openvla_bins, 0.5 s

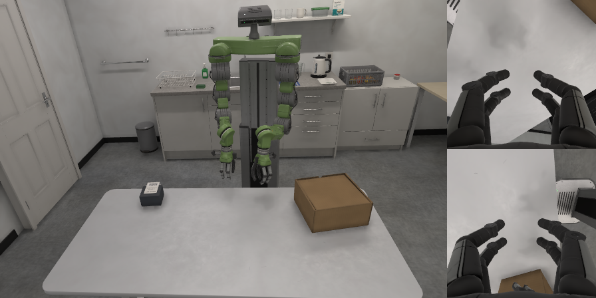R 26 140 1656, 6 90 44, 30 -44 85, 55, tips 18 -35 146, 18 36 147, -18 35 146, -18 -36 147. L 201 165 1579, -4 95 30, 52 28 -81, 40, tips 18 28 147, 18 -28 147, -18 -28 146, -18 28 146. Base. Camera 1102, -6 -88 -47

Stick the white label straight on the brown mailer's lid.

128 128 128 128 128 128 112 128 128 128 128 128 128 128 128 128 128 128 128 128 128 128 128 128 128 80 128 128 128 128 128 128 128 128 128 128 128 128 135 9 85
